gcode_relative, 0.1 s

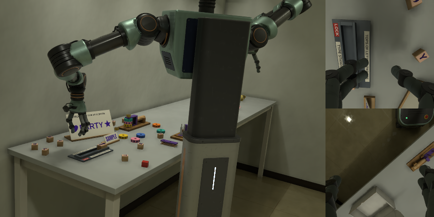R 447 -461 1158, 0 0 -100, 0 100 0, 126, tips 0 -75 146, 12 74 147, -12 74 147. L 321 455 855, -2 -3 -100, 77 64 -3, 38, tips 0 28 145, 12 -27 146, -12 -27 147. Base. Camera -1263 603 1346, 92 -32 -22, -31 -95 8

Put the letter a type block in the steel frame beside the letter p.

T2 G91 G1 X5.3 Y27.5 Z0.5 A0.3 B-0.1 C4.3 S38.1
